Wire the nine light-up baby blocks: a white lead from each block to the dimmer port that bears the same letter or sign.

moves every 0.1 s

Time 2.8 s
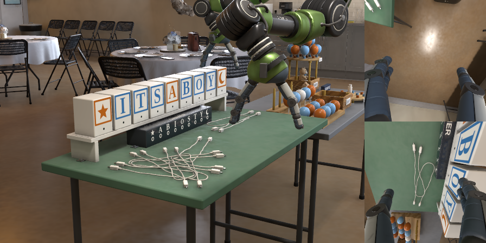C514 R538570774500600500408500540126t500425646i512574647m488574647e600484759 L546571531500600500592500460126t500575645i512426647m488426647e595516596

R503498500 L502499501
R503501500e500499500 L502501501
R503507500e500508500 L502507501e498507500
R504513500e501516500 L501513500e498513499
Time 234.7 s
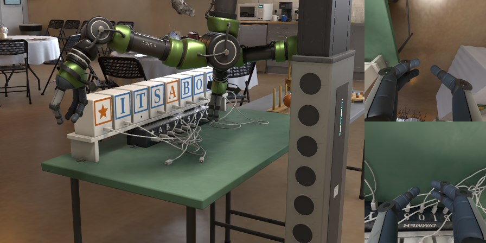C514 R531614725486599491486489402021t500480645i512519646m488519647e618537704 L423579576478596515447501415021t500519646i512481646m488481646e525539611

R496499434501458499500
R488501433502457499500
R483502432502457499500
R482502432501457500500
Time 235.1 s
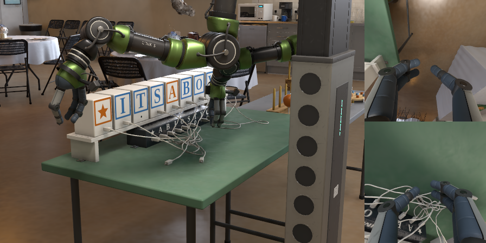C514 R528615702493599489536492407021t500480645i512519646m488519647e620536713 L422579577478597514447501415021t500519646i512481646m488481646e525539611

R481502431501458500500
R482502431501458500500
R481502431501458500500
R481502431501457501500
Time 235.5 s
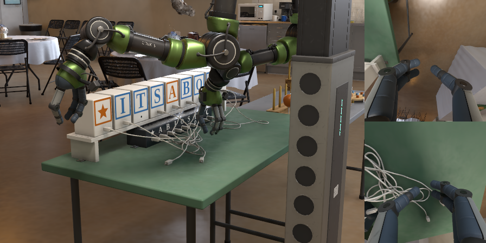C514 R522616678500599489577493436021t500480645i512519646m488519647e610538716 L422579576478596514447501415021t500519646i512481646m488481646e525539611

R481502432501457501500
R482502433501458502500
R484501440501463502500
R487501450500470502500
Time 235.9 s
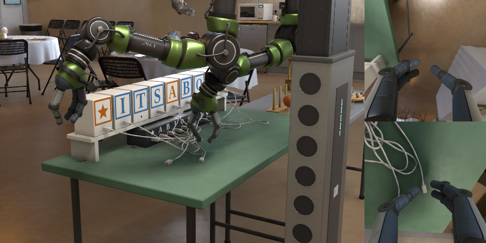C514 R517616656502600492598496479021t500480645i512519646m488519647e599540711 L422579576478597514447501415021t500519646i512481646m488481646e525539611

R492500467500480501500
R496500484
hold
hold
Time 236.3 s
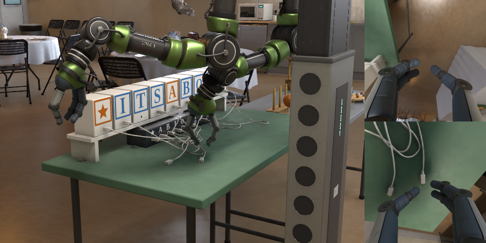C514 R516616650503600493600496492021t500480645i512519646m488519647e595540708 L422579576478596514447501415021t500519646i512481646m488481646e525539611

hold
R500511503499503500500
R500523506499507500500
R500531507499508500500
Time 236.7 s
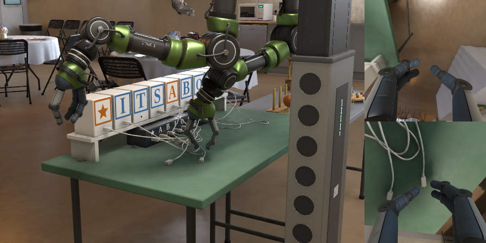C514 R515621651503600492599496487021t500480645i512519646m488519647e594540708 L422579576478596515447501415021t500519646i512481646m488481646e525539611

R500531505500507500500t500504500i500497500m500495500
R500526503i500496500
R501520502t500504500m500495500
R501511501t500504500i500496500m500494500
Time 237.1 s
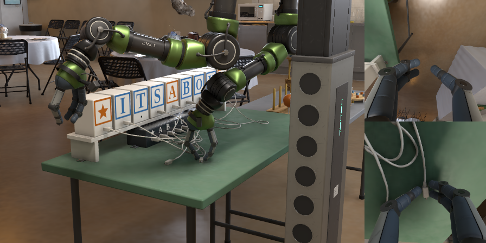C514 R515630652503600492598496483013t500484645i512515646m488514647e592540705 L422579576478596514447501415021t500519646i512481646m488481646e525539611

Rt500504500i500496500m500495500
Rt500504501m500497500
Rt500499500i500496500m500500499
Ri500496500
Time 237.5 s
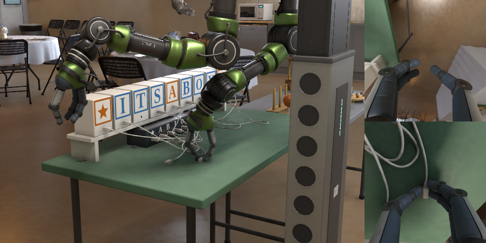C514 R515630652502600491598496483009t500486645i512512646m488513647e591540705 L422579576478596514447501415021t500519646i512481646m488481646e525539611

Ri500496500
Rt500504499i500499500m500496499
R502500501t500511497i500496498m500491498
R502490501t500516494i500492496m500487496
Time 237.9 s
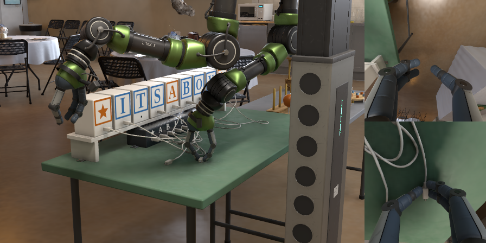C514 R515630652502600492598496483007t500487645i512510646m488512647e591540705 L422579576478596515447501415021t500519646i512481646m488481646e525539611

R502478501t500516493i500490495m500487495
R502464501i500489495m500486494
R502459500
R502469500
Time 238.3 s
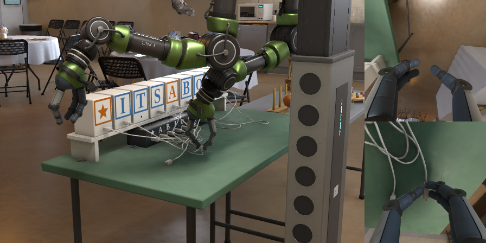C514 R515619652502600491598496483005t500489644i512510646m488512647e594540708 L422579576478596514447501415021t500519646i512481646m488481646e525539611

hold
R501495500
hold
hold
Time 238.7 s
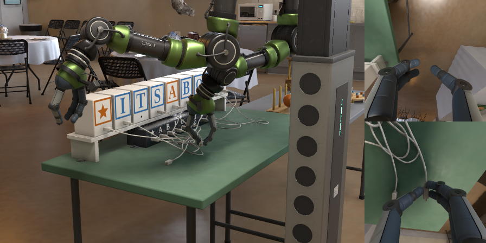C514 R515617652503600492598496483005t500489644i512510646m488512647e595540708 L422579576478596515447501415021t500519646i512481646m488481646e525539611

hold
R508499510500515500500
R516498521499530500500
R523497531499544499500
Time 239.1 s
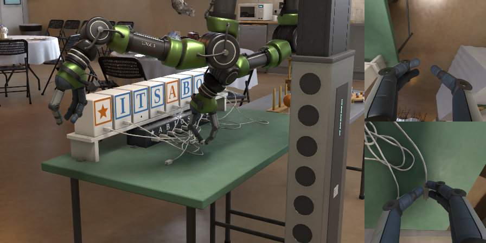C514 R518616656501600490593495462005t500489644i512510646m488512647e597540709 L422579576478596515447501415021t500519646i512481646m488481646e525539611

R527496536499550499500
R530496540500553499500
R532496544500554499500
R534496549500553499500
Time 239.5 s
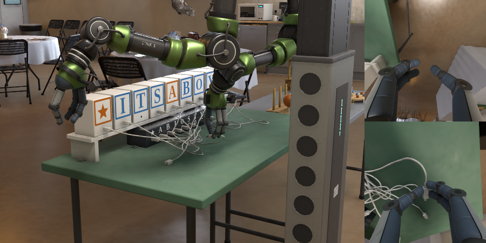C514 R527615671496599490552493415005t500489644i512510646m488512647e603539715 L422579576478596515447501415021t500519646i512481646m488481646e525539611

R536497553499550499500
R535499558499543499500
R532501561499537499500
R528503562499531499500
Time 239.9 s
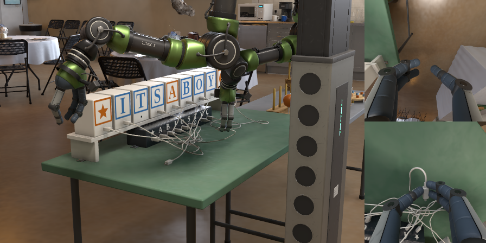C514 R538615691492599491503491400005t500489644i512510646m488512647e614537719 L422579576478596515447501415021t500519646i512481646m488481646e525539611

R525505563499528499500
R523506563499525500500
R523506564499522500500
R522507564499519500500
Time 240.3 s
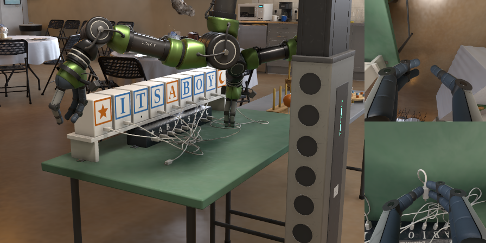C514 R545617714490599491473489404005t500489644i512510646m488512647e626534713 L422579576478596514447501415021t500519646i512481646m488481646e525539611

R520508564499516500500
R510510564500513500500
R497513562500511501500
R478515557500508501500
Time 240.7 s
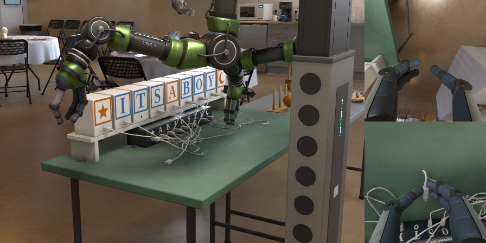C514 R546621735488599491458487410005t500489644i512510646m488512647e624535698 L423579576478596515447501415021t500519646i512481646m488481646e525539611

R464516549500506501500
R456513542500503500500
R457510535500501500500
R463506529
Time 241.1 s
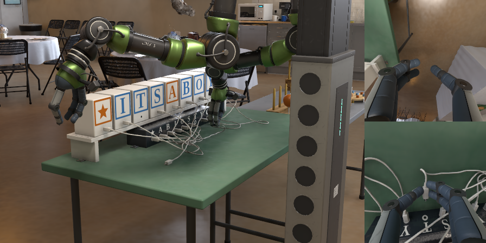C514 R531625749488599491455486412005t500489644i512510646m488512647e605539702 L422579577478597514447501415021t500519646i512481646m488481646e525539611

R469503524
R476501519500500501500
R481500514
R489500508
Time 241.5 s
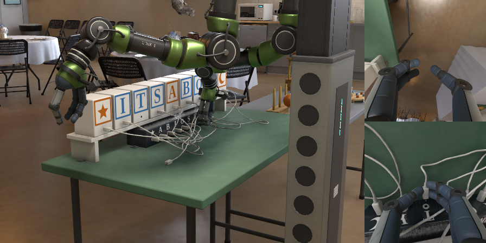C514 R523626755487599490455486412005t500489644i512510646m488512647e595540707 L422579576478596514447501415021t500519646i512481646m488481646e525539611

hold
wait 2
R501499501
R500499502
R498498503
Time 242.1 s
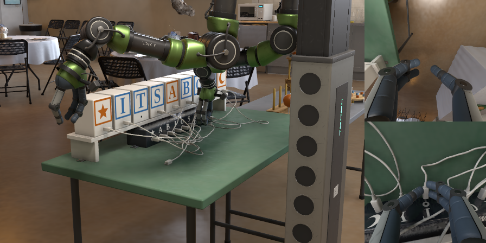C514 R522626756487599491455486412005t500489644i512510646m488512647e593540708 L422579576478596514447501415021t500519646i512481646m488481646e525539611

R496498503
R495498504
R495499504
R495499504
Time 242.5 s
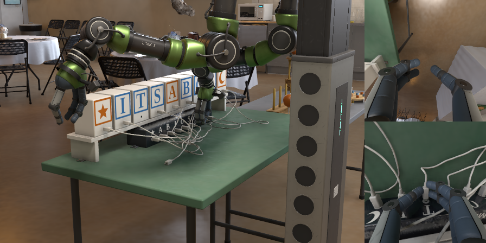C514 R520626757487599490455486412005t500489644i512510646m488513647e591540709 L422579576478596514447501415021t500519646i512481646m488481646e525539611

R495499504
R494499505
R493499505
R492499506
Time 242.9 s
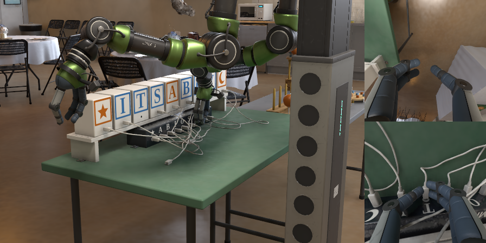C514 R519626758488599490455486412005t500489644i512510646m488513647e590540710 L423579576478596515447501415021t500519646i512481646m488481646e525539611

R491498507
R490498508
R490499508
R489498508
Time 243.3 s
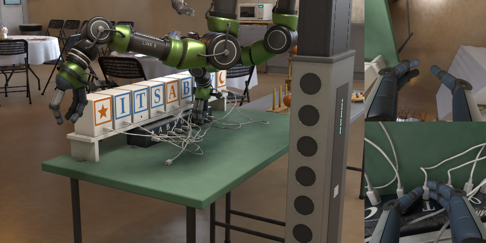C514 R518626758488599490455486412005t500489644i512511646m488513647e588540711 L423579576478596515447501415021t500519646i512481646m488481646e525539611

R500500501500500500500
R501499501500500501500
hold
hold
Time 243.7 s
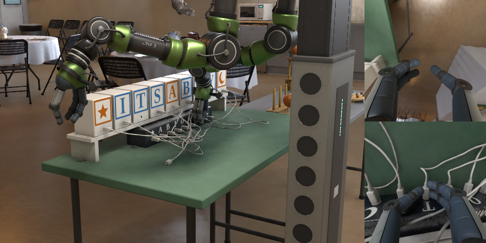C514 R518626758488599489455485412005t500489644i512511646m488513647e588540710 L422579576478596514447501415021t500519646i512481646m488481646e525539611

R499499501
hold
hold
R500499501501500501500
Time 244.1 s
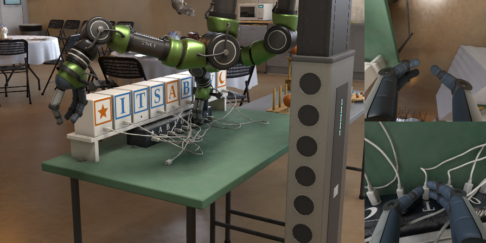C514 R518626758488599490455485412005t500489644i512511646m488513647e588540710 L422579576478596514447501415021t500519646i512481646m488481646e525539611

R501499500
hold
hold
hold
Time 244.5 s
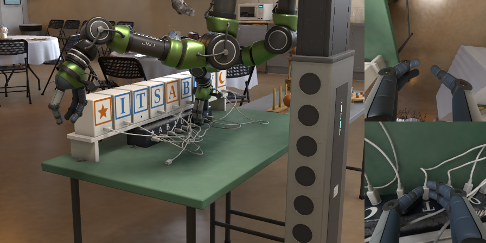C514 R518626758488599490455486412005t500489644i512511646m488513647e589540710 L422579576478596514447501415021t500519646i512481646m488481646e525539611

Rm500486494
R501498500t500507497i500494497m500491496
Rt500498500i500502499m500500498
Rt500492501i500507500m500505499
Rt500491501i500508501m500506499
Rt500492501i500507501m500506500
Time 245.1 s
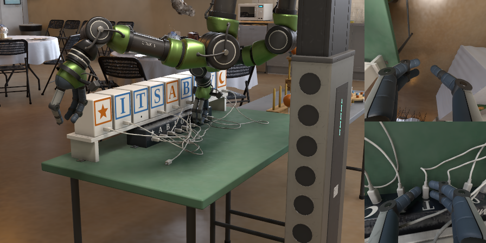C514 R518625758487599490455486412018t500482645i512517646m488517646e589540710 L422579576478596514447501415021t500519646i512481646m488481646e525539611

Rt500497501i500503501
hold
Rm500502500
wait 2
Rm500500501
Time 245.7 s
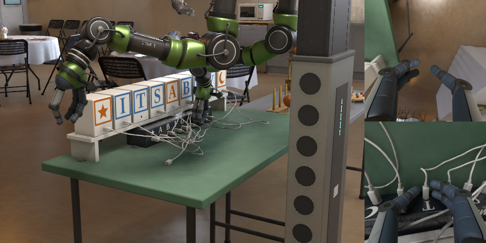C514 R518625758487599490455486412022t500480646i512519647m488520646e589540710 L422579576478596514447501415021t500519646i512481646m488481646e525539611

R502497499
R508486496
R516475490m500499500
R530473478
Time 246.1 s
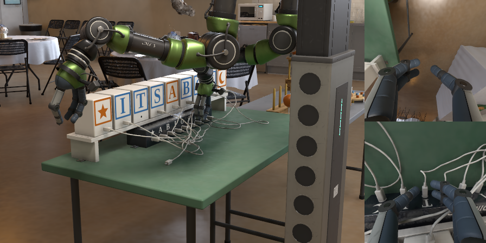C514 R521620757487599491455486412022t500480646i512519647m488520647e593540708 L422579577478597514447501415021t500519646i512481646m488481646e525539611

R540477466500497500500m500498500
R544482456501490500500
R540485451501482500500
R527488445501477501500
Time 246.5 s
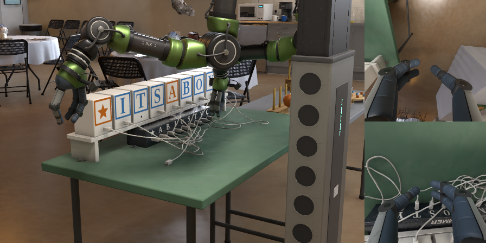C514 R535614742489599490467487406022t500480646i512519647m488519647e612538700 L423579576478596515447501415021t500519646i512481646m488481646e525539611

R511491440501476501500
R494494438502476501500
R483496438502475501500
R476497439501475501500
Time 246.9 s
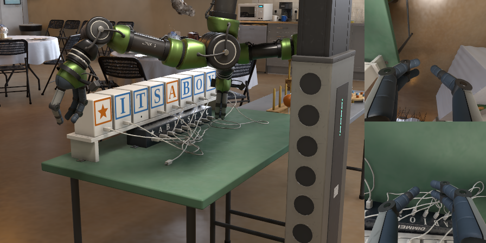C514 R534611720491599490496490401021t500480646i512519647m488518647e623536705 L422579576478596514447501415021t500519646i512481646m488481646e525539611

R472498439500475501500
R471498439500476501500
R471498438501476501500
R471498438501475501500
